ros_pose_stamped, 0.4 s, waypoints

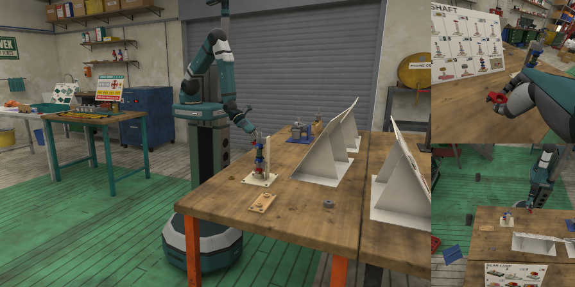R 106 482 102, -38 37 -85, 70 71 0, 10, tips 15 31 124, 15 67 125, 6 44 64. Base. Camera 1346 1147 471, -77 -58 -26, -60 80 -2
pose: {position: {x: 0.1056, y: 0.4822, z: 0.1022}, orientation: {x: -0.366, y: -0.889, z: -0.105, w: 0.256}}
gripper: {position: 0.0103}
thumb: {thumb_x: 0.0152, thumb_y: 0.0305, thumb_z: 0.1238}
index: {index_x: 0.0149, index_y: 0.0672, index_z: 0.1250}
middle: {middle_x: 0.0064, middle_y: 0.0445, middle_z: 0.0637}
base: {forward: 0.0000, left: 0.0000, turn_left: 0.000}

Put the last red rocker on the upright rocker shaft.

pose: {position: {x: 0.2335, y: 0.5343, z: 0.1988}, orientation: {x: -0.458, y: -0.846, z: -0.128, w: 0.243}}
gripper: {position: 0.0000}
thumb: {thumb_x: 0.0164, thumb_y: 0.0485, thumb_z: 0.1178}
index: {index_x: 0.0175, index_y: 0.0492, index_z: 0.1195}
middle: {middle_x: 0.0064, middle_y: 0.0445, middle_z: 0.0636}
base: {forward: -0.0002, left: 0.0000, turn_left: 0.000}
